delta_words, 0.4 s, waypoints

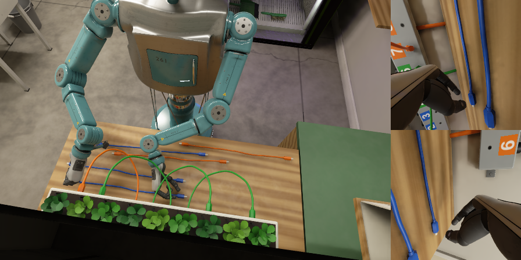R -468 915 232, -69 72 -6, 7 -2 -100, 7, tips 15 31 124, 15 63 125, 7 44 74. L -47 934 178, 76 54 -36, 42 1 91, 7, tips 15 -31 124, 15 -63 125, 6 -44 74. Base. Camera 975, 3 90 44, 100 -3 0

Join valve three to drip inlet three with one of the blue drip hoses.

R right 7 down 38 near 3 tipnear 1 ccw 4 tipleft 11 open 1t500500500i500500500m500500500 L left 1 down 19 near 4 ccw 1 tipleft 1 open 1t500501500i500500500m500500500 B500500500
